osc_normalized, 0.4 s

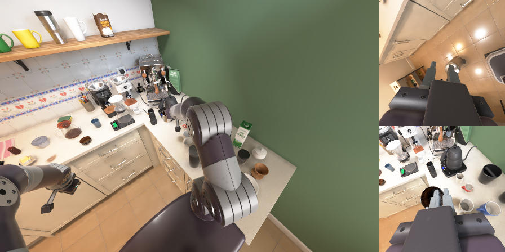R 518 -343 357, 77 -20 -60, -25 -97 1, 11. L 506 253 219, 33 32 -89, -64 -62 -46, 30. Base. Head -40 46. Camera -1 -54 842, 53 -45 -72, -64 -77 0

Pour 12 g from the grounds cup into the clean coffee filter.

[0.005, 0.004, -0.001, 0.000, 0.000, 0.000, 1.00, 0.005, 0.003, -0.003, 0.000, 0.000, 0.000, 0.35, 0.521, 0.102, -0.019, 0.000, 0.000]
